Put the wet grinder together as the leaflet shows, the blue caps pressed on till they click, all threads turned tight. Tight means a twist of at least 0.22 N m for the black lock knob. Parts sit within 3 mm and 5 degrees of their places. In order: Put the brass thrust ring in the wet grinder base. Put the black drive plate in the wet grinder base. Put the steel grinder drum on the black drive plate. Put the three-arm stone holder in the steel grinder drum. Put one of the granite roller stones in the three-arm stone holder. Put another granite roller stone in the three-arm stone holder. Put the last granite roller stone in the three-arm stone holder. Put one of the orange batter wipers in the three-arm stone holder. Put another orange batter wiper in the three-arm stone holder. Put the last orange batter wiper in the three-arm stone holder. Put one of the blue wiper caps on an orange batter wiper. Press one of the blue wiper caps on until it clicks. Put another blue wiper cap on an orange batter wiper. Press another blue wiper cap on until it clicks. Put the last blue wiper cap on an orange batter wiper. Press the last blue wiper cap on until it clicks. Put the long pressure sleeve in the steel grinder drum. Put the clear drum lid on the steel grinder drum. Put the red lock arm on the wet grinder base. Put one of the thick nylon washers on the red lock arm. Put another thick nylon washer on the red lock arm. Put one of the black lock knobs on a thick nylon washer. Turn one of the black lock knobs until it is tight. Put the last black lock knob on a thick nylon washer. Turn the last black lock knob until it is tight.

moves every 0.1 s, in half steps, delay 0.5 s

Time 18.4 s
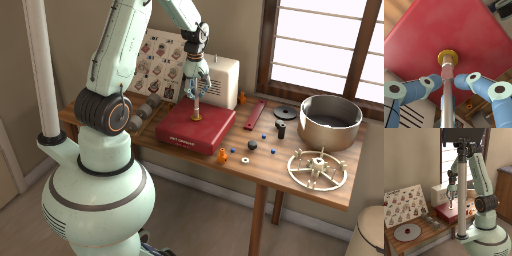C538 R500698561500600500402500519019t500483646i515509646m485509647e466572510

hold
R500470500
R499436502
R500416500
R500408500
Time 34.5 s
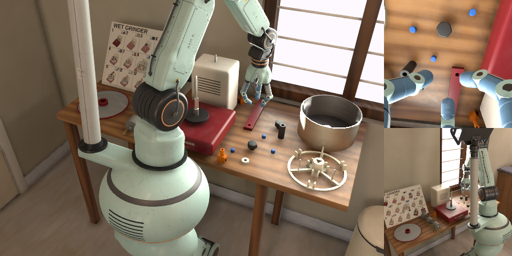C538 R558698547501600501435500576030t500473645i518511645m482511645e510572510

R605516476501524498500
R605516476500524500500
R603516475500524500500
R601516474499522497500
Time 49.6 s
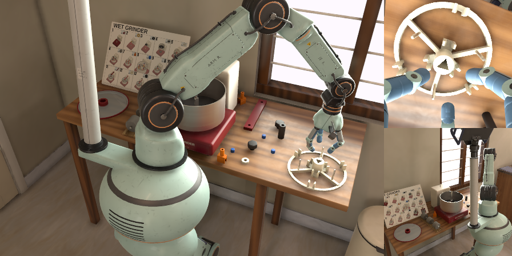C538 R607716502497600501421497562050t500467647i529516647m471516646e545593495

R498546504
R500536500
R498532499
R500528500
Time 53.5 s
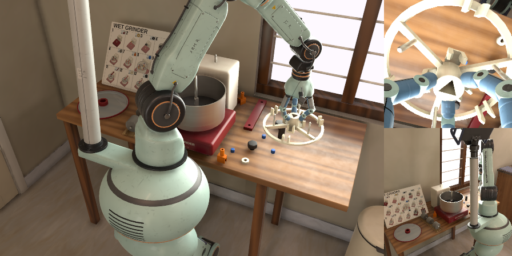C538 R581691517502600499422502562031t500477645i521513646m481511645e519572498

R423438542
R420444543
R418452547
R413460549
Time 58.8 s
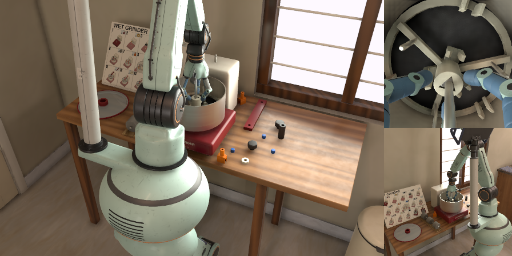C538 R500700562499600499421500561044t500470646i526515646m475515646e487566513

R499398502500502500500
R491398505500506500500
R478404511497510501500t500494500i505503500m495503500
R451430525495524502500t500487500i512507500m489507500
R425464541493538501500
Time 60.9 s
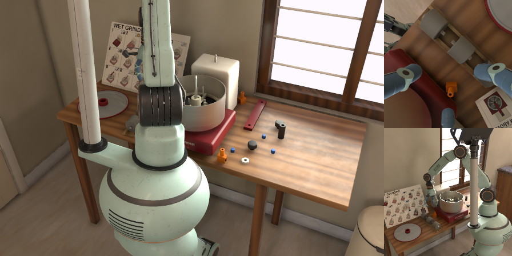C538 R450700588491598485521517596072t500456647i538522646m462522647e470579534

hold
hold
R502528501499500502500
R503552499
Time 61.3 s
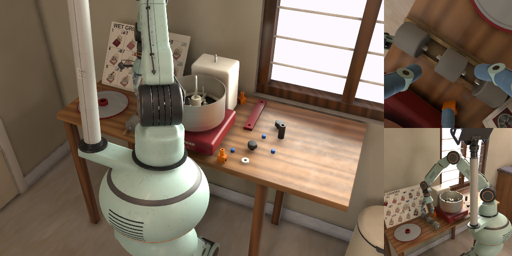C538 R445716590490598483534519592072t500456647i538522646m462522647e466589544

R501554498
R498542499500502500500
R498534499
R500530500
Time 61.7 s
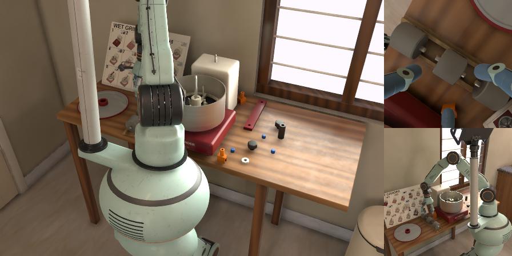C538 R445717590490598484534519592072t500456647i538522646m462522647e466589544

R500528500
R500524500
R500516500
hold
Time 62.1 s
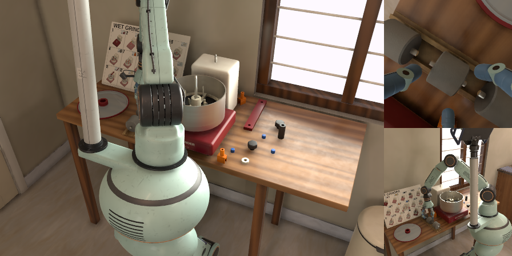C538 R445727590489598483535520592072t500456647i538522646m462522647e466596549

hold
Rt500506500i495497500m505497500
Rt500512500i490494500m510494500
Rt500512500i490494500m510494500
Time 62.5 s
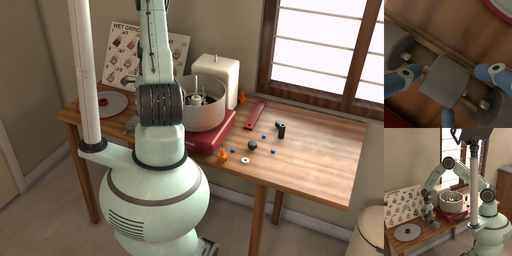C538 R445733590489598483535520592072t500456647i538522646m462522647e465600552

Rt500503499i496498499m504497499
Rt500515494i481489492m519489492
Rt500529487i466480481m534480481
Rt500535483i460476474m540477474
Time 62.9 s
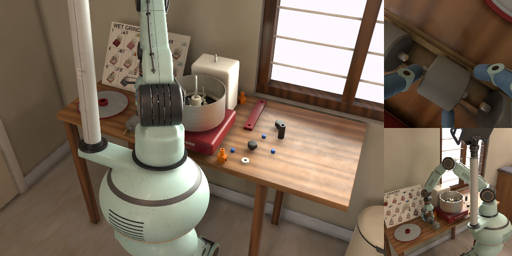C538 R445734590489598483535520592066t500459647i536521647m465521647e465600553

Rt500534484i461476476m539477475
hold
Rt500533485m538476476
hold
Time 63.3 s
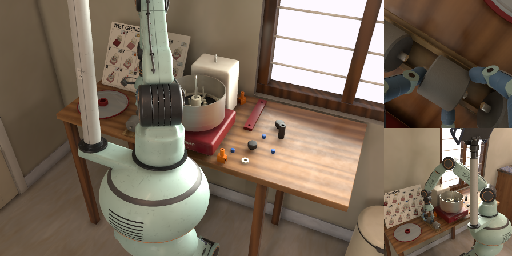C538 R445734590489598483535519592056t500464646i531519646m470518646e465600553

hold
hold
hold
R500496500
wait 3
R500482500i462475476m538475476
R500462500
R500436500
R503412499
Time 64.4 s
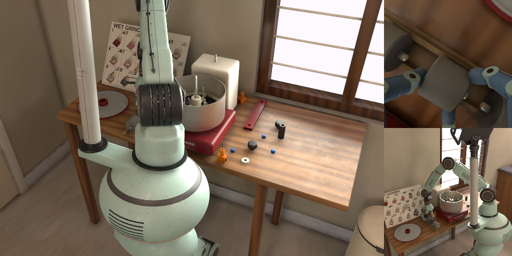C538 R445734590489598483535519592054t500465646i530519646m470518646e465600552

R510400491501500503500
R522398483500500504500
R535402473501502507500
R544406466503502508500
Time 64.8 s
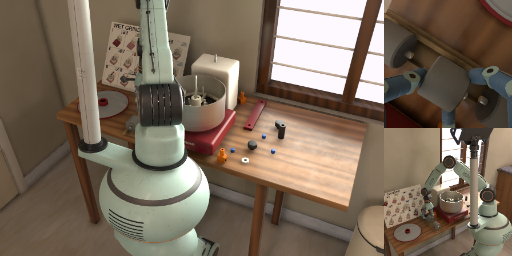C538 R445728590489598483535519592054t500465646i530519646m470518646e465598551

R551412458504502510500
R555416455504502512500i463474476
R556418454504502512500
R557418454504502512500
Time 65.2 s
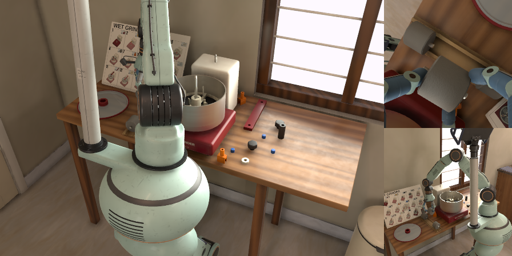C538 R448707588487598485535519592054t500465646i530519646m470518646e469584540

R559422451504502512500
R562426449504502512500
R568434445504502512500
R574446441504502512500
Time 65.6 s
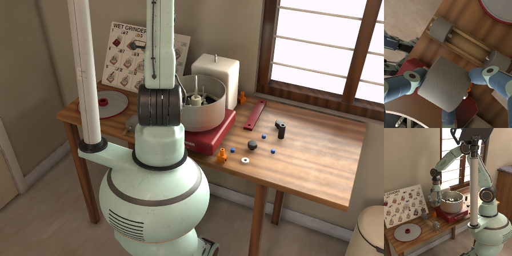C538 R459688579478597489535518592054t500465646i531518646m471518646e477571522

R579466437504504512500
R580490435504504512500
R574524441503502510500
R561554451501500507500
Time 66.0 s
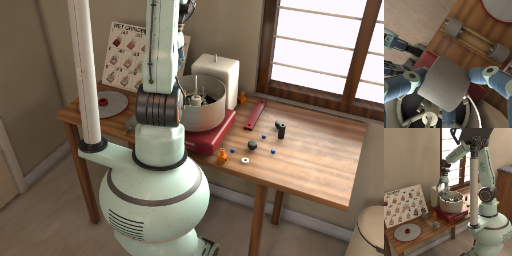C538 R472671568469595493535518592054t500465646i531518646m471518646e482562503

R537576472500500504500m537474476
R515586491
R503578499
R500560500
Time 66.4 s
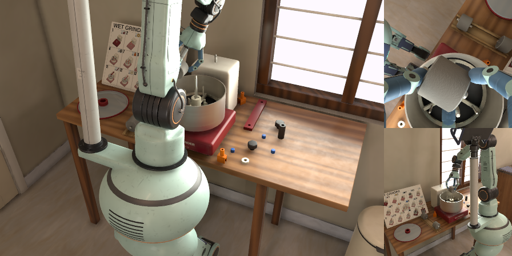C538 R489666554460592498536517592054t500465646i531518646m471518646e482559491

R501548498
R501540498
R500522500
R500506500
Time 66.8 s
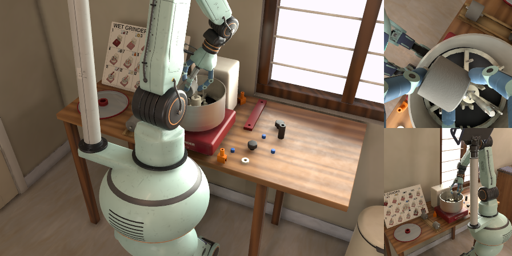C538 R495682548457590499535518592054t500465646i531518646m470518646e488561498

hold
hold
R500508500496500498500
R499518502493500497500
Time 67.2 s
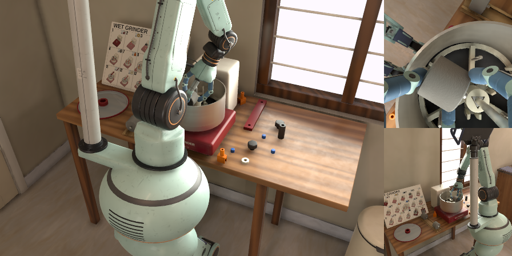C538 R495693548457590498535518592054t500465646i531518646m470518646e493565506

R499526502493500497500
R500532500
R502532501
R503530499t500533485i463473476m536474476
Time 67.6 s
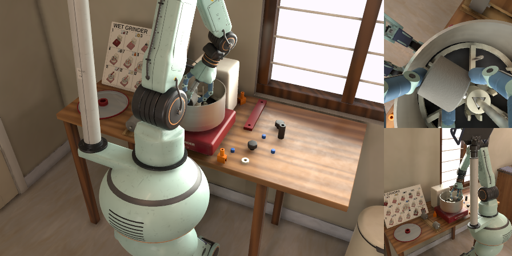C538 R495693548458591498535518592054t500465646i531518646m470518646e493565507

R501526498
R500518500
R498510499
hold
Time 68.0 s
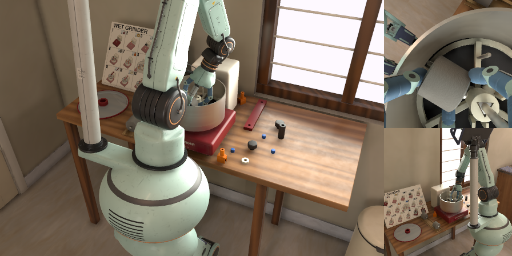C538 R495700548459591494535522591054t500465646i531518646m470518646e496568512

hold
hold
Rt500532486i464476478m535476478
Rt500516495i482486493m518487493
